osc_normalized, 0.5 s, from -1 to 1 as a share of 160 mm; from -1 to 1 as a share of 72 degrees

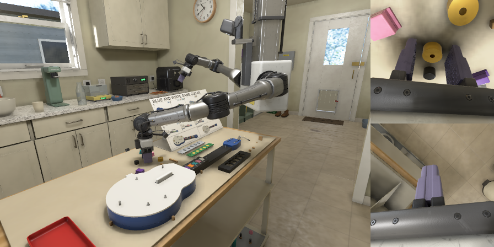R 480 -361 337, 52 2 -85, 10 -99 4, 0. L 689 323 28, 0 -1 -100, -27 96 -1, 44. Base. Camera 568 1211 436, -7 -96 -27, -100 8 -3

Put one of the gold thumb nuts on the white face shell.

[0.000, 0.000, 0.000, 0.000, 0.000, 0.000, 1.00, 0.000, 0.002, -0.013, 0.000, 0.000, 0.000, 0.91, 0.000, 0.000, 0.000]
